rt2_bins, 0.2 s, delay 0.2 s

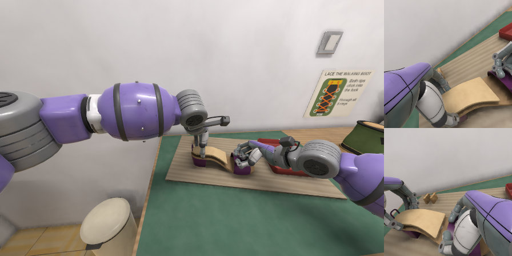R 565 -187 54, 16 75 -64, 98 -20 1, 10, tips 18 29 106, 18 65 108, 7 44 74, -10 40 66. L 605 -81 75, -2 -9 -100, -98 20 0, 44, tips 14 -16 124, 21 -75 125, 4 -75 125, -12 -72 121. Base. Camera 220 -7 368, 89 -7 -46, -8 -100 0

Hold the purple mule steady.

0 128 128 128 128 128 128 225 128 128 128 128 128 128 128 128 128 128 128 128 128 128 127 128 128 128 178 128 128 128 128 128 128 128 128 128 128 128 128 128 128 128
